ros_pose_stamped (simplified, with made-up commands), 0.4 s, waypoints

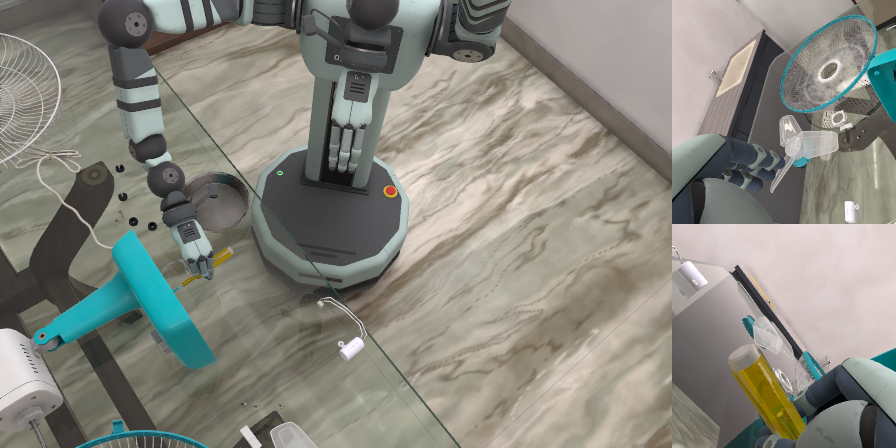R 580 -227 57, 40 24 -88, 71 53 47, 0, tips 12 33 103, 15 40 103, 5 39 52, -9 36 47. L 484 -18 423, 0 0 -100, -100 0 0, 81, tips 13 10 103, 18 -89 104, 3 -89 105, -11 -90 102. Camera 1059 -27 1133, -51 3 -86, -13 99 11
right_pose: {position: {x: 0.5796, y: -0.2270, z: 0.0568}, orientation: {x: 0.442, y: 0.864, z: 0.203, w: 0.128}}
right_gripper: {position: 0.0000}
right_thumb: {thumb_x: 0.0120, thumb_y: 0.0334, thumb_z: 0.1032}
right_index: {index_x: 0.0148, index_y: 0.0395, index_z: 0.1029}
right_middle: {middle_x: 0.0052, middle_y: 0.0390, middle_z: 0.0519}
right_ring: {ring_x: -0.0086, ring_y: 0.0359, ring_z: 0.0468}
left_pose: {position: {x: 0.4844, y: -0.0184, z: 0.4230}, orientation: {x: 0.707, y: -0.707, z: -0.002, w: 0.000}}
left_gripper: {position: 0.0806}
left_thumb: {thumb_x: 0.0126, thumb_y: 0.0103, thumb_z: 0.1033}
left_index: {index_x: 0.0177, index_y: -0.0890, index_z: 0.1043}
left_middle: {middle_x: 0.0034, middle_y: -0.0895, middle_z: 0.1053}
left_ring: {ring_x: -0.0106, ring_y: -0.0901, ring_z: 0.1021}

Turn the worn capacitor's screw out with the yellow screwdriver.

right_pose: {position: {x: 0.5813, y: -0.2267, z: 0.0579}, orientation: {x: 0.445, y: 0.820, z: 0.317, w: 0.170}}
right_thumb: {thumb_x: 0.0181, thumb_y: 0.0594, thumb_z: 0.0892}
right_index: {index_x: 0.0195, index_y: 0.0181, index_z: 0.0882}
right_middle: {middle_x: 0.0052, middle_y: 0.0377, middle_z: 0.0527}
right_ring: {ring_x: -0.0086, ring_y: 0.0349, ring_z: 0.0477}
left_pose: {position: {x: 0.4846, y: -0.0184, z: 0.4229}, orientation: {x: 0.707, y: -0.707, z: -0.001, w: 0.000}}
